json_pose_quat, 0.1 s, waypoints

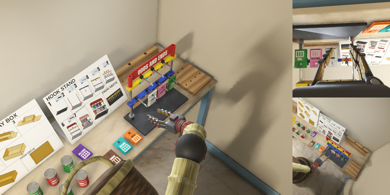R 591 -317 97, 89 20 -40, -22 98 0, 61. Base. Camera -220 281 1481, 53 -35 -78, -54 -84 1
{"arm": {"position": [0.591, -0.317, 0.097], "rotation": [0.543, -0.095, 0.833, 0.059], "gripper": 0.061}, "base": [0.000, 0.000, 0.000]}

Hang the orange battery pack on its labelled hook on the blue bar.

{"arm": {"position": [0.588, -0.290, 0.090], "rotation": [0.439, -0.107, 0.891, 0.050]}}
